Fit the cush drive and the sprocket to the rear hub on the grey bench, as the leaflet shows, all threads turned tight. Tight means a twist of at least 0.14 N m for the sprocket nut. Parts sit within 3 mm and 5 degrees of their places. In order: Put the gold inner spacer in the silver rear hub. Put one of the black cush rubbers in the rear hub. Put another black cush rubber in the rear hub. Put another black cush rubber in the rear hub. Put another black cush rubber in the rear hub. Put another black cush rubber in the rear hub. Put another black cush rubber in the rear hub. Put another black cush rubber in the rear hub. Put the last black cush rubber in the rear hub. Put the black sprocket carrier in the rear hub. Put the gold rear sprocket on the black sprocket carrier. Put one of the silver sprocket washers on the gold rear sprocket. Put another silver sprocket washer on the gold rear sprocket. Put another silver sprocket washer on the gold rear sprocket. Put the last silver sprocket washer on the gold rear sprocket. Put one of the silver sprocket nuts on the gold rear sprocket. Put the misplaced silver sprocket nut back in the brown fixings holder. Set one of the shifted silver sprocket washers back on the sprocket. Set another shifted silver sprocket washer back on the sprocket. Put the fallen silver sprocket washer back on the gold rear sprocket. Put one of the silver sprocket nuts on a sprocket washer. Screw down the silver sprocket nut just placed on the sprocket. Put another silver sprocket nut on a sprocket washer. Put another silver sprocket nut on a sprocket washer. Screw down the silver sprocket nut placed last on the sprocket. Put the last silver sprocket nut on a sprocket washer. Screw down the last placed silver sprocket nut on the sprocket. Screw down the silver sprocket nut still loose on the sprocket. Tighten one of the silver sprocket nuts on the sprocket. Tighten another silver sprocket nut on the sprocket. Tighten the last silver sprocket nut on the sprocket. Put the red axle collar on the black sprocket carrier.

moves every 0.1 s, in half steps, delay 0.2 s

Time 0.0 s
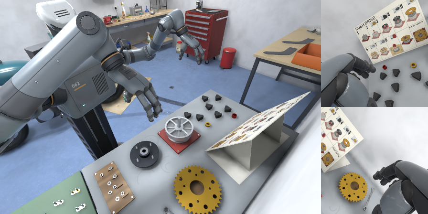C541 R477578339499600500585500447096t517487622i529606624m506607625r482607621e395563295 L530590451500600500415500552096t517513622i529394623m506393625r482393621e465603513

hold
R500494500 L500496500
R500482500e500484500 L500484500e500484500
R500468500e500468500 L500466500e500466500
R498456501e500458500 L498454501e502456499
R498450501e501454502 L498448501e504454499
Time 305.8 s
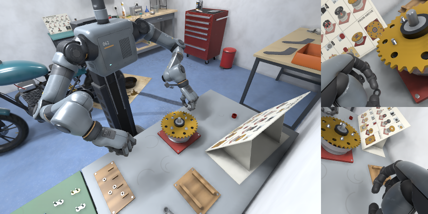C541 R454622327500600500600500502008t518529608i525563609m506544575r487541567e363608369 L529646412501600499430501572002t517468607i525443609m506456566r487459558e519598521

L487458412502516499500
L486488415500514500500
L488514433498510501500
L493532467
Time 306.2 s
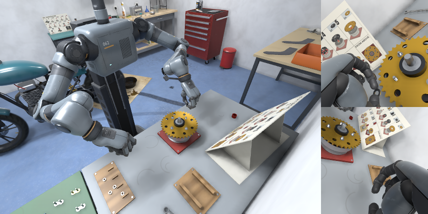C541 R454622327500600500600500502008t518529608i525563609m506544575r487541567e363608369 L526631397500600500441500580002t517468607i525443609m506456566r487459558e523593507

L498534492498502499500
L501520502
L501506502500500500500
hold
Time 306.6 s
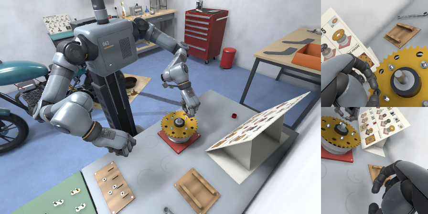C541 R454622327500600500600500502008t518529608i525563609m506544575r487541567e363608369 L525637388500600500445500583002t517468607i525443609m506456566r487459558e521596499

hold
L498502501
L497506503498500499500e503498503
L496510501
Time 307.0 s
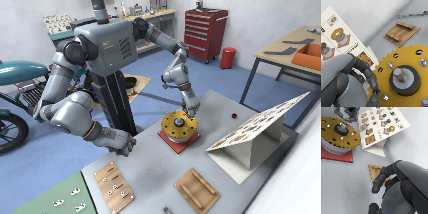C541 R454622327500600500600500502008t518529608i525563609m506544575r487541567e363608369 L525637388500600500445500583002t517468607i525443609m506456566r487459558e521596498

L496510499498500499500
L496510499
L496510501499500498500
L498510501
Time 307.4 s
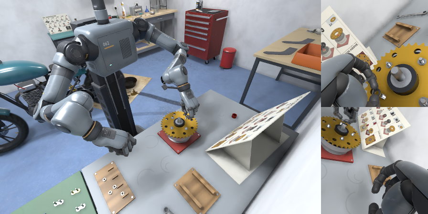C541 R454622327500600500600500502008t518529608i525563609m506544575r487541567e363608369 L524639388501600499445501583002t517468607i525443609m506456566r487459558e521596499

L500510500
L500510500
hold
L500502500
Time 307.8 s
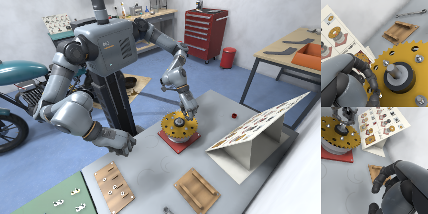C541 R454622327500600500600500502008t518529608i525563609m506544575r487541567e363608369 L524641388502600499445502583002t517468607i525443609m506456566r487459558e520598499

hold
hold
Lt500498500i500502499
Lt500499500i500501500
Lt500501500i500499500
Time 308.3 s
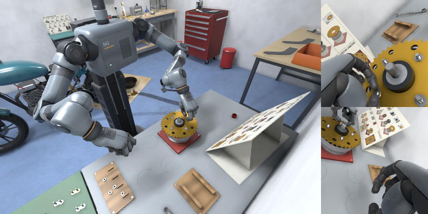C541 R454622327500600500600500502008t518529608i525563609m506544575r487541567e363608369 L524642388502600498445502583002t517468607i525443609m506456566r487459558e520598499

Lt500502500i500498500
Lt500503500i500497500
Lt500503500i500494500m500500503r500501503
Lt500501500m500500506r500501505
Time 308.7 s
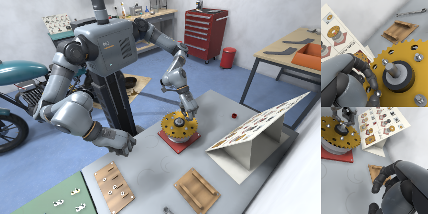C541 R454622327500600500600500502008t518529608i525563609m506544575r487541567e363608369 L524642388501600498445502583003t517469608i525442609m506456566r487459558e520598499

Lm500500506r500501506
Lm500500506r500500505
hold
Lr500500502
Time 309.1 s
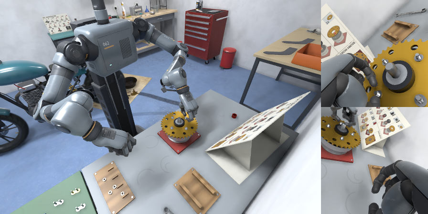C541 R454622327500600500600500502008t518529608i525563609m506544575r487541567e363608369 L524642388501600498445502583008t517471608i525437609m506456571r487460563e520598499

Lm500500501
Lr500500501
R498492499500502500500 L500490500
R495476495500506500500 L501468502
R486482485500512500500 L508446514499502498500
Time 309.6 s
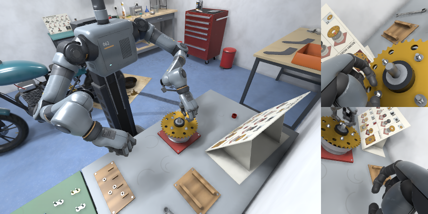C541 R454622327500600500600500502008t518529608i525563609m506544575r487541567e363608369 L524642388501600498445502583008t517471608i525437609m506456575r487460566e520598499

R474518472500524500500 L520436536499504498500
R467552463500532500500 L530444560500508500500
R463568460500536500500 L540468580501512502500
R463574460498536501500 L549486592501514502500e506458600
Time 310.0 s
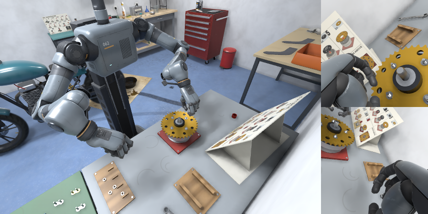C541 R451621323500600500600500492008t518529608i525563609m506544575r487541567e361608370 L526632391502600498446503584008t517471608i525437609m506456575r487460567e523594503

R463574460498536501500 L550492594502514501500
R462576458500536500500 L550492594502514501500
R462580458500536500500 L547494593501512502500
R465584462498534501500 L549494592501512502500
